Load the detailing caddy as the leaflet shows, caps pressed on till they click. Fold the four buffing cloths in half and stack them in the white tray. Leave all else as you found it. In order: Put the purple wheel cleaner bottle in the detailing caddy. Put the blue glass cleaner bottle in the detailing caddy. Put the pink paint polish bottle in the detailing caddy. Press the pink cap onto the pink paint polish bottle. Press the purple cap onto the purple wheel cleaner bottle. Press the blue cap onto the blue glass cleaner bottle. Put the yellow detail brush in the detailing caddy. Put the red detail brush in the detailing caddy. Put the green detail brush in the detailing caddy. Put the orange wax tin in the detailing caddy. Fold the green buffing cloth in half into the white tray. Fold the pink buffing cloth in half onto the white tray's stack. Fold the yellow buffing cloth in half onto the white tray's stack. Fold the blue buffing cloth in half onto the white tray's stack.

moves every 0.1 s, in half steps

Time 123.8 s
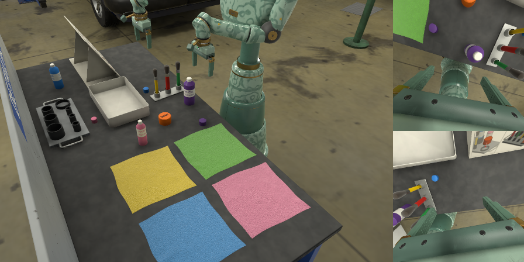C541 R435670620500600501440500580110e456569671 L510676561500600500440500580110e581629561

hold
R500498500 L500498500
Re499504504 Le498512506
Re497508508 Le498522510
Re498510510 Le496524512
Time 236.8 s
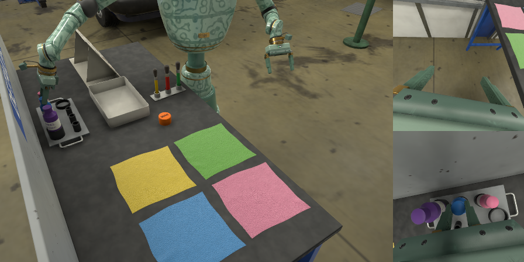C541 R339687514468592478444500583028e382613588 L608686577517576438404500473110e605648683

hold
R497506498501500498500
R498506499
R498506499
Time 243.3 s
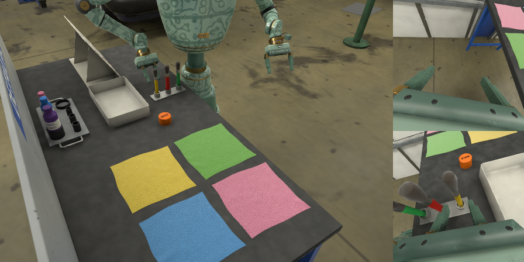C541 R449701581537571440415500447044e375615606 L607686577517576438404500473110e605648683

R515508472
R519510467
R518508471e511514484
R510504482
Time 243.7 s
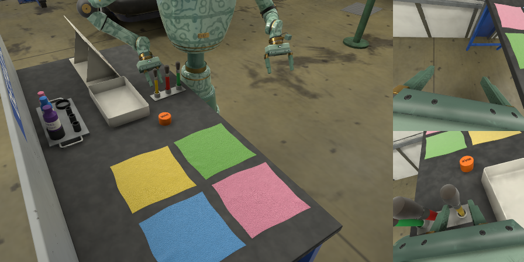C541 R453703574537571440415500447044e377618603 L607686577517576438404500473110e605648683

hold
hold
hold
R500500500500500500496
hold
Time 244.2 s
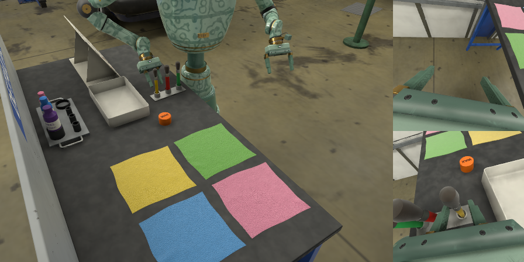C541 R453704574537571440415500447040e377618603 L607686577517576438404500473110e605648683

R502500501500500500496
hold
R500498500500500500496
hold
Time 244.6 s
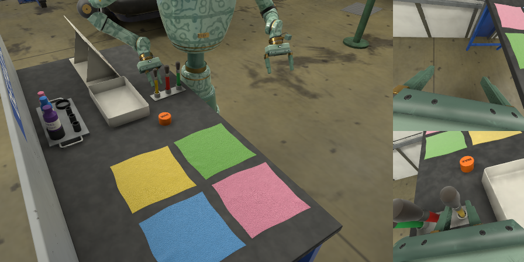C541 R453704574537571440415500447032e377618603 L607686577517576438404500473110e605648683

R500500500500500500496
hold
R500500500500500500496
hold
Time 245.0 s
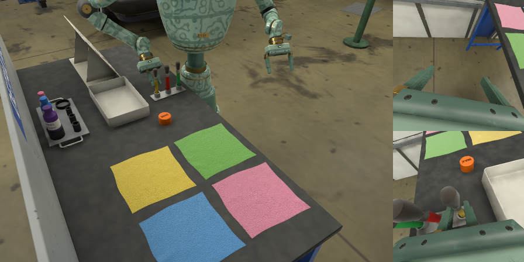C541 R453704574537571440415500447024e378618603 L607686577517576438404500473110e605648683

R500498500500500500496
hold
R500500500500500500496
hold
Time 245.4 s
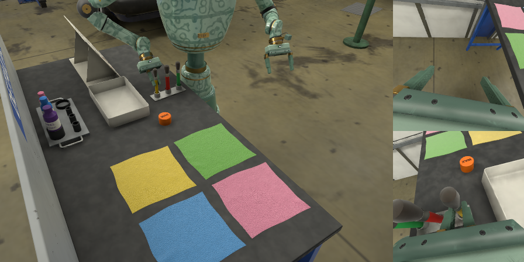C541 R453704574537571440415500447016e377618603 L607686577517576438404500473110e605648683

R500500500500500500496
hold
R499500502500500500496
hold
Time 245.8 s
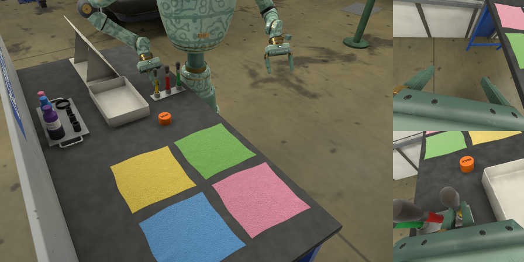C541 R453704574537571440415500447014e377618603 L607686577517576438404500473110e605648683

R500500500500500500496
hold
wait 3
R500484500
R500468500
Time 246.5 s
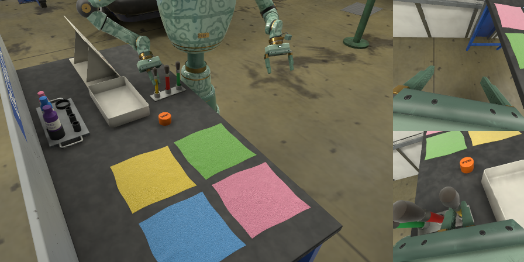C541 R453701574537571440415500447014e377617603 L607686577517576438404500473110e605648683

R499456502
R497452500
R483460493500504500500
R467468484498510499500
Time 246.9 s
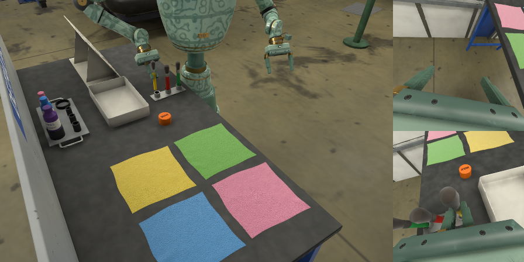C541 R451692573536571439414500449014e374610603 L607686577517576438404500473110e605648683

R447466475498516499500
R431462469500522500500
R427468468500528500500
R431480469500530500500
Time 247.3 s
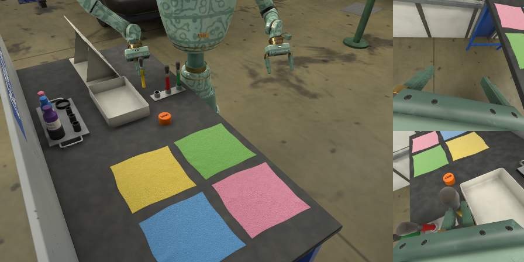C541 R436685566524571434406500466014e371597603 L607686577517576438404500473110e605648683

R437490471500530500500
R438494474500532500500
R442494474500532500500
R446494476500530500500
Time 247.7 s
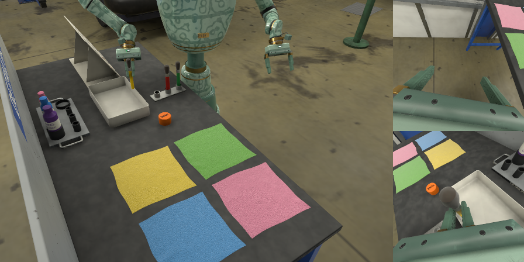C541 R423684560509571430401501488014e371591603 L607686577517576438404500473110e605648683

R450494477500530500500
R449496479499532502500
R451496480499532502500
R451496480500532500500
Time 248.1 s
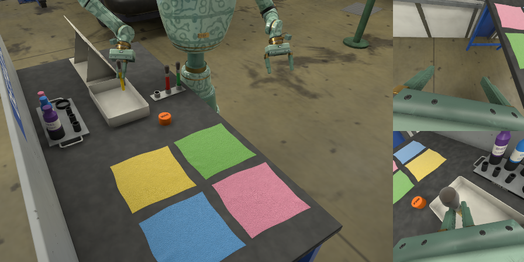C541 R412683556492571430401500512014e371589603 L607686577517576438404500473110e605648683

R451496480500530500500
R451498480500530500500
R449498479500532500500
R449498479500532500500
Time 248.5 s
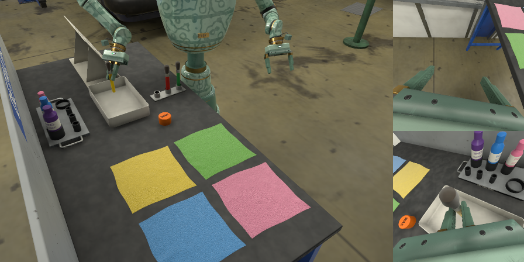C541 R401683551475571434406500535014e371588603 L607686577517576438404500473110e605648683

R443498480500530500500
R442498479500530500500
R437498478500530500500
R433500477500532500500
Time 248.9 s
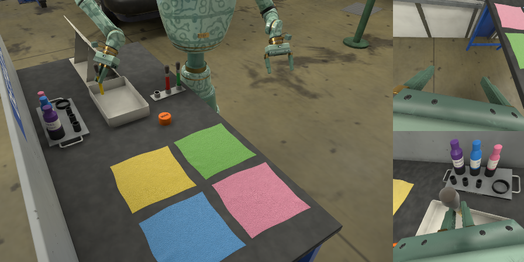C541 R388683546461571441417500555014e371588603 L607686577517576438404500473110e605648683

R428502477500532500500
R426502477500530500500
R423504478500530500500
R421506476500530500500
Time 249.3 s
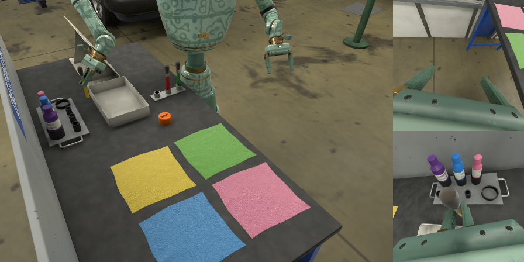C541 R371684541448571452432500573014e371588602 L607686577517576438404500473110e605648683

R422508475500530500500
R425510472500530500500
R435514471500522500500
R448516473500510500500
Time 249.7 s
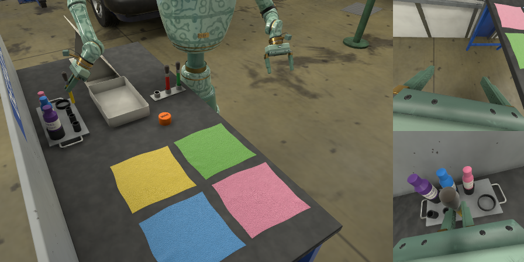C541 R356687534440571462447500585014e372593600 L607686577517576438404500474110e605648683

R462514478
R474512484
R489508492500500500500
hold
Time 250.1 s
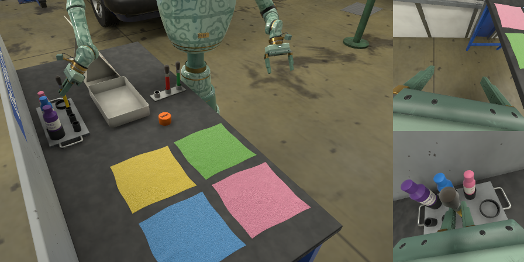C541 R351689531440571463447500585014e373596599 L607686577517576438404500473110e605648683

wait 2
R499500502
hold
R498502503
R499504504
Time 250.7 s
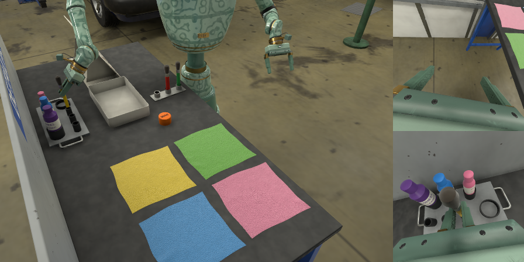C541 R351690532440571463447500585014e373597599 L607686577517576438404500473110e605648683

R498504503
R499504502
R500504500
R500506500
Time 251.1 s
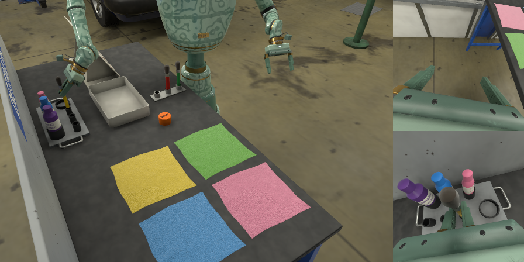C541 R351691532440571463447500585014e373597599 L607686577517576438404500473110e605648683

R500508500
R502508501
R502508501
R500508500
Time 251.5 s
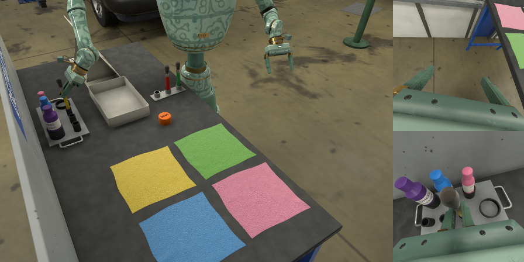C541 R351692532440571463447500585014e373599599 L607686577517576438404500473110e605648683

R500508500
R500508500
R500510500
R500510500
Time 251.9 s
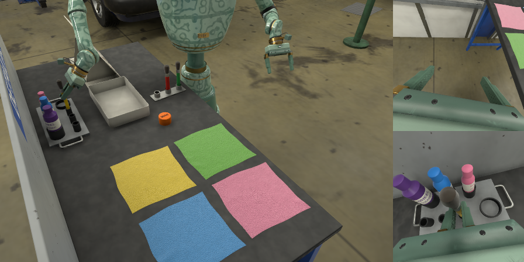C541 R351695532440571463447500585014e373601599 L607686577517576438404500473110e605648683

R499508502
R499508502
R502508501
R502508501
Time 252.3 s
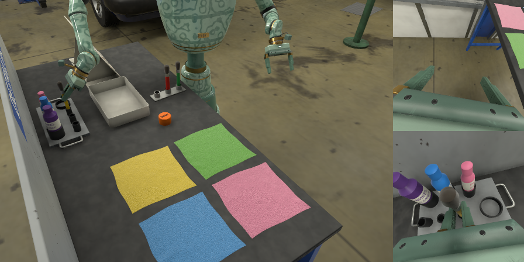C541 R351697532440571463447500585014e374602598 L607686577517576438404500473110e605648683

R500508500
R500510500
R500508500
R500508500
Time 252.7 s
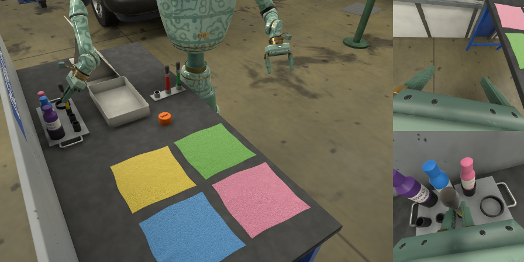C541 R351699532440571463447500585014e374604598 L607686577517576438404500473110e605648683

R500508500
R502510501
R502510501
R499508502
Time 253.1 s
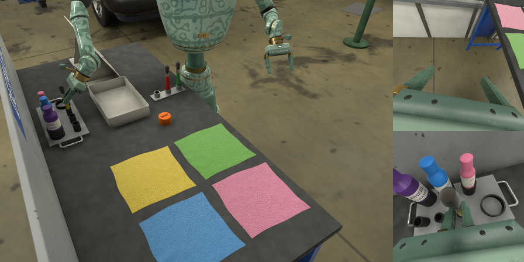C541 R351701532440571463447500585014e375606598 L607686577517576438404500473110e605648683

R499508502
R500508500
R500500500
hold
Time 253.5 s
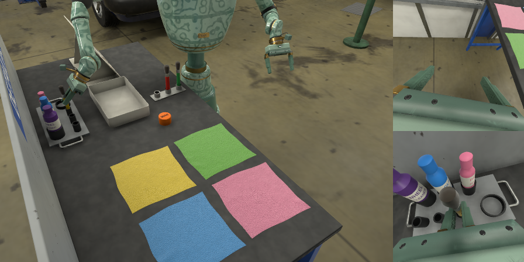C541 R351702532440571463447500585014e375607598 L607686577517576438404500473110e605648683

hold
hold
hold
hold
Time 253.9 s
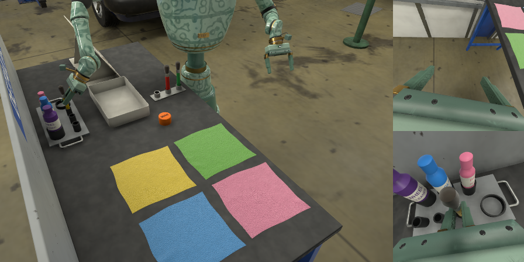C541 R351702532440571463447500585014e375606598 L607686577517576438404500473110e605648683

R502500501500500500530
hold
hold
R500498500
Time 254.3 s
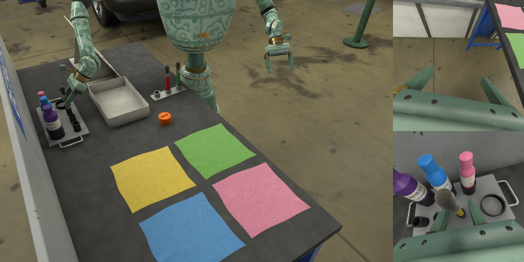C541 R351702532440571463447500585044e375606598 L607686577517576438404500473110e605648683

hold
hold
hold
hold
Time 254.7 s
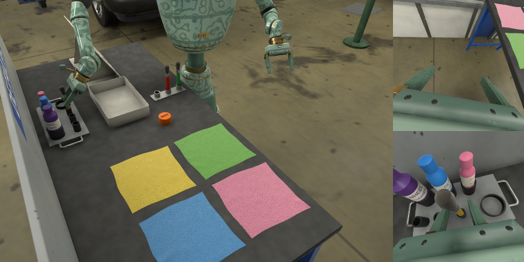C541 R351702532440571463447500585044e375606598 L607686577517576438404500473110e605648683

hold
hold
hold
R516490509
